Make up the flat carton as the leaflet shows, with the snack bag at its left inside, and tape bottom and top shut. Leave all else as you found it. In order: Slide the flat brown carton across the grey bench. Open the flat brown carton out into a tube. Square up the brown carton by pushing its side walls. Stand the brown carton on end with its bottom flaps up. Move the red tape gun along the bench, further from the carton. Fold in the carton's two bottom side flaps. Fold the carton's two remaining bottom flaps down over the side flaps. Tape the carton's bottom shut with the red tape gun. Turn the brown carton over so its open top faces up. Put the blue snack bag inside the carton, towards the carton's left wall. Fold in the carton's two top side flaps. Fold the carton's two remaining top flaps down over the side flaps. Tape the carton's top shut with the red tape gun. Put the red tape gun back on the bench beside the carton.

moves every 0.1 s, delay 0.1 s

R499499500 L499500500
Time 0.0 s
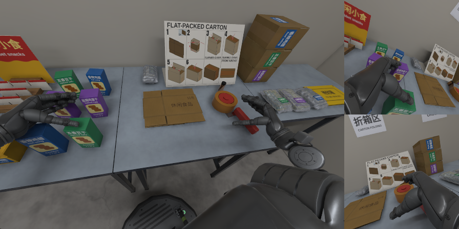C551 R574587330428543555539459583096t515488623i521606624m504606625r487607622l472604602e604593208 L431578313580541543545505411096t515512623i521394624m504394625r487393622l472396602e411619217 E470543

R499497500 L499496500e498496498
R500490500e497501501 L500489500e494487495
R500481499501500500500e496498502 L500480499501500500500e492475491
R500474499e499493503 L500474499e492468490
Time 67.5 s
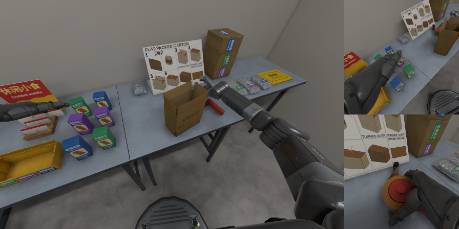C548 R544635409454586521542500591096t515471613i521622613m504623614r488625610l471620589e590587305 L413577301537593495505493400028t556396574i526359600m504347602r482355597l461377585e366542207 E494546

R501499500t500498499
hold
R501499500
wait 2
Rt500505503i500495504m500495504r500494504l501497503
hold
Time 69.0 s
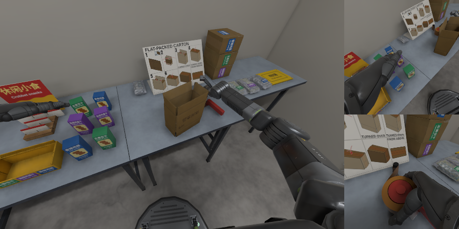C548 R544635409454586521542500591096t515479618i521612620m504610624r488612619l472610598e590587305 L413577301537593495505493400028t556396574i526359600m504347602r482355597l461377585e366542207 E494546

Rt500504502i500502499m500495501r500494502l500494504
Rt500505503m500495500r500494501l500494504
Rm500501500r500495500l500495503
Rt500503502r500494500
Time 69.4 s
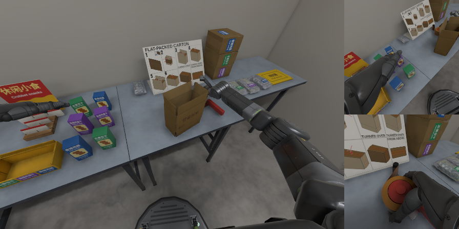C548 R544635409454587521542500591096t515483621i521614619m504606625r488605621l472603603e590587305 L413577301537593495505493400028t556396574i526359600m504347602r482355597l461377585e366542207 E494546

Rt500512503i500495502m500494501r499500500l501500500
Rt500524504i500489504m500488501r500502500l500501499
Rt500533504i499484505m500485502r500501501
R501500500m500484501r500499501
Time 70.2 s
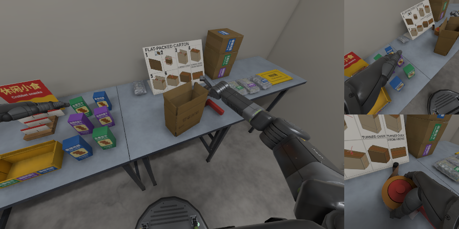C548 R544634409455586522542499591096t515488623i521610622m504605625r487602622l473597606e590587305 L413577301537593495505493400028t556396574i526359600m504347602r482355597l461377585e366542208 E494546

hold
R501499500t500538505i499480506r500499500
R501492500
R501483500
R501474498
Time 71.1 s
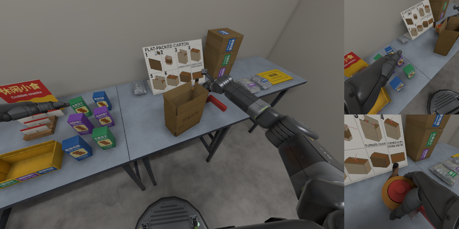C548 R545621406455587522543500590096t515487622i521612621m503605625r487602622l473596606e596583303 L413577301537593495505493400028t556396574i526359600m504347602r482355597l461377585e366542207 E494546

R501490494
hold
R500498500
hold
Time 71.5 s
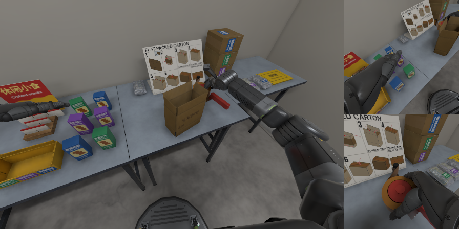C548 R545617404455587521543500590096t515487622i521612621m503605625r487602622l473596606e597582303 L413577301537593495505493400028t556396574i526359600m504347602r482355597l461377585e365542207 E494546

hold
hold
R500497499
Rt500537505i499479506m502479500r501498500
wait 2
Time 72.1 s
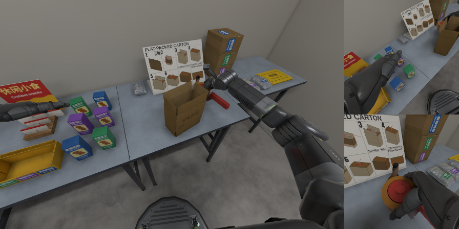C548 R545617404455587521543500590096t514486622i521612621m503605625r487602622l473596606e597582303 L413577301537593495505493400028t556396574i526359600m504347602r482355597l461377585e365542207 E494546

R516499482500503500500e520498487
R531500466500507500500e536499474
R542501456500509500500e544498464
R540500457501508500500e540496463
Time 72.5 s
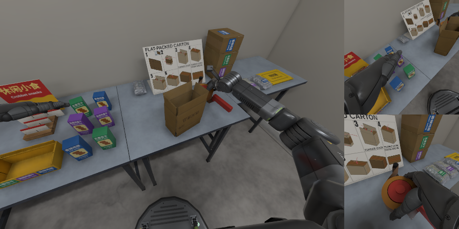C549 R552618396456587524548500588096t514486622i521612621m504605625r487602622l473596606e608582294 L413577301537593495505493400028t556396574i526359600m504347602r482355597l461377585e366542207 E494546

R539501459500508500500e537493463
R537502461500508500500e533490464
R536501462500508500500t501536505i498480506r501497501
R533501465500507500500
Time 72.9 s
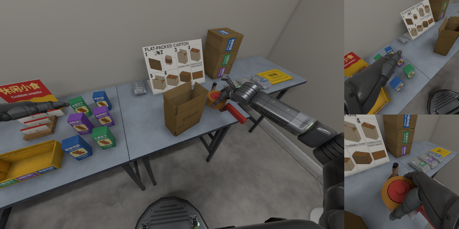C548 R567618380459586530558499582096t514486622i521612621m504605625r487602622l473596606e621578280 L413577301537593495505493400028t556396574i526359600m504347602r482355597l461377585e365542207 E494546

R521500477
hold
hold
R500499501499500499500
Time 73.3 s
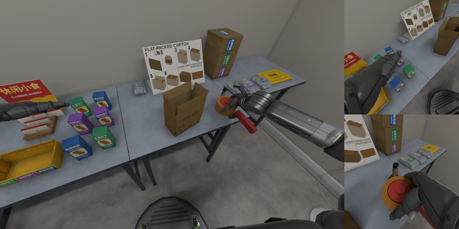C548 R574619373460586532561499579096t515486622i520612621m504605625r487601622l473596606e625576275 L413577301537593495505493400028t556396574i526359600m504347602r482355597l461377585e365542208 E494546

Rm501478500r500499500
R500498500
hold
R500505499
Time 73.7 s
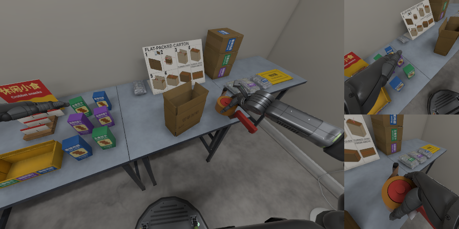C548 R574619373461586531562499579096t515486622i520612621m503605625r487602622l473596606e625576275 L413577301537593495505493400028t556396574i526359600m504347602r482355597l461377585e365542207 E494546

R501517499500501499500
R501526498499501498500r501497501
R501528498499501498500
R501524498
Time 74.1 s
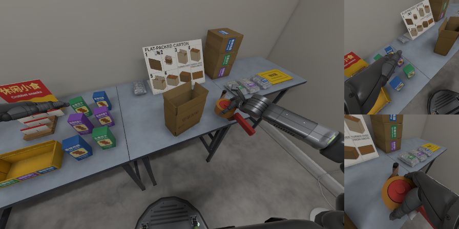C548 R575627373462587531562499578096t515486622i520612621m503605625r487601622l473596606e624579275 L413577301537593495505493400028t556396574i526359600m504347602r482355597l461377585e365542207 E494546

R500519499t501535505i499480506r500499500
R500511500500500499500
hold
hold
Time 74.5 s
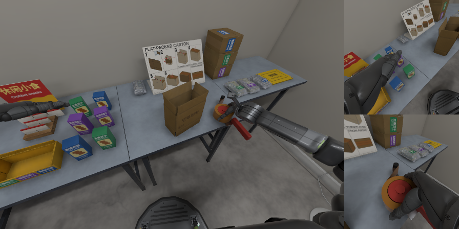C548 R575634373463588531562498578096t515486622i520612621m504605625r487602622l473596606e623582275 L413577301537593495505493400028t556396574i526359600m504347602r482355597l461377585e365542208 E494546

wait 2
R500500500t499517504i500490504m501489501l500501500
Rt499500500i500499500m500500501r500501500l500501500
Rt500499500i500501500m500501500
Rt500500499i500501499m500501499r500502500l500501499
Rt500499499i500501499m500502499r500503500l500503499
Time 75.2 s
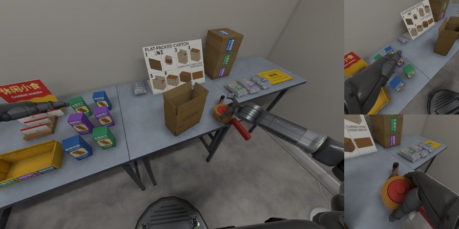C548 R575634373464588531562498578096t515482621i521616620m504607625r487602622l473596606e623582275 L413577301537593495505493400028t556396574i526359600m504347602r482355597l461377585e365542208 E494546

Ri500501499m500502499r500503500l500504498
Rt500495497i500506495m500510494r500513494l499511494
Rt504489492i500509492m500510492r500515491l500515490
Rt500489491i500506494m500511491r501512492l499517488
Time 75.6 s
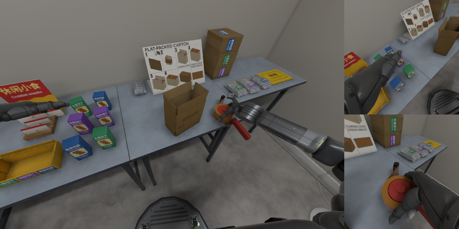C548 R575634373463588531562498578096t515478618i521619617m504614621r487611619l473604602e623582275 L413577301537593495505493400028t556396574i526359600m504347602r482355597l461377585e365542208 E494546

R500500501t499495496i500500499m500505496r501507495
R500501501t498500500
Ri500498502
Rt500502501
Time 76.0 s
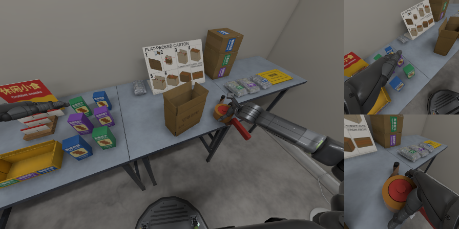C548 R575634373464588531562498578096t515471613i521621614m503622615r488621612l472616593e623582275 L413577301537593495505493400028t556396574i526359600m504347602r482355597l461377585e365542208 E494546

hold
hold
R500479501t500494495i500506495m501506495r500507494l499504496 L516498507501510505500
R499460501499500501500t500491492i500509493m501509493l498508492e506482502 L532496513501519509500
R495448502497500501500r500508493 L542495517502525512500
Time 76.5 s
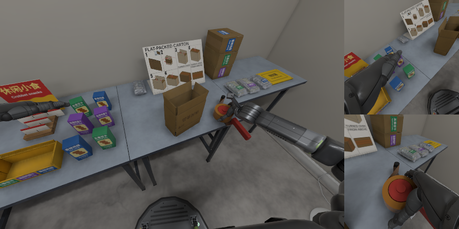C548 R575629373463588531563498578096t515469611i521624612m504625613r488625609l472618591e624579276 L417577303532594493497494400028t556396574i526359600m504347602r482355597l461377585e363548218 E494546

R489452503492501502500m500504497l498506493 L541495517502525512500
R479453504487501503500l499503496 L541495516502525512500
R472454505483501504500 L542494515502525513500
R468455504481501504500 L541495515502525513500
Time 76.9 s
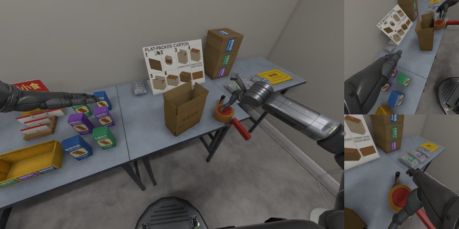C548 R569610373461590520564510576096t515464606i521630607m504630608r488631604l469625584e620575285 L432575309512598487464493407028t556396574i526359600m504347602r482355597l461377585e366562250 E494546

R468455504481501504500 L542495515502525512500
R468455504480501504500e464480544 L542495514502525512500
R467454504480502505500e460475542 L542495513503525512500e535493555
R467454503480502505500e458470539 L541495512503525512500e537489548
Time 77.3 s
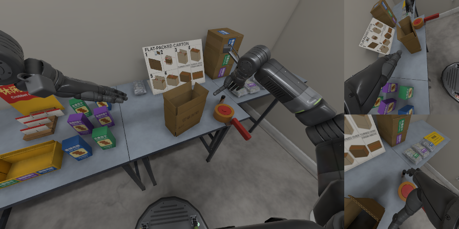C549 R556592374455589496564534569096t515464606i521630607m504631608r488631604l469625583e605567302 L448573315490599489436486425028t556396574i526359600m504347602r482355597l461377585e380563275 E494546

R467455502481501504500e459462533 L540497512502524511500
R467455502481501504500e459450529 L537506512502520509500
R468457503481501504500e458447522 L532517512502514506500
R470465502483502504500e459453516 L523527511501508503500
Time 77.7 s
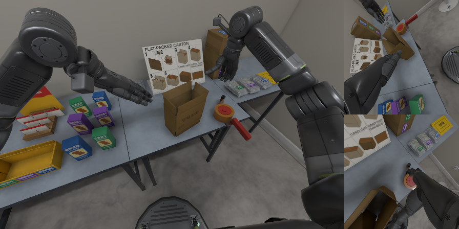C549 R542574374450582474562556555096t515464606i521630607m504631608r488631604l469625583e588549313 L463574321474596497419476446028t556396574i526359600m504347602r482355597l461377585e393561289 E494546

R471479499486502503500e464467510 L516530509
R476505494491501502500e484486503 L508521505
R481526491e501502500
R491526492e507509499 L501500499
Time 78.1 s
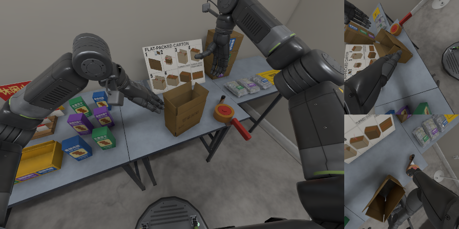C548 R531571373446575461560567544096t515464606i521630607m504631608r488631604l469625583e581542315 L469585324472596499417475450028t556396574i526359600m504347602r482355597l461377585e397566291 E494546

R497511496e503506500
hold
hold
hold
